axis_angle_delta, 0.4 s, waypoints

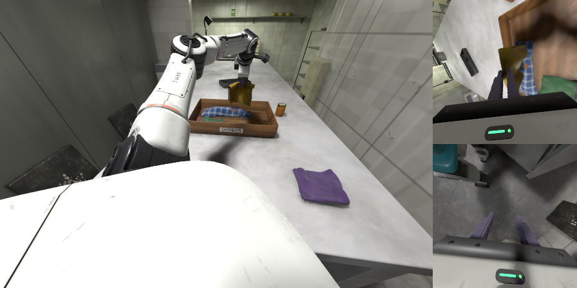R 320 -275 129, 0 0 -100, 100 0 0, 61. L 485 828 219, 28 59 -75, -35 -67 -66, 10. Base. Head 72 38. Camera 96 82 443, 24 75 -62, 95 -31 0

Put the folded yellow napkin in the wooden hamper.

right position: 0.0 0.0 0.0; rotation: -0.83 0.56 0.07 0.1
left position: 0.0 0.0 0.0; rotation: 0.81 0.50 0.29 0.2; gripper: 0.2
base: 0.0 0.0 0.0
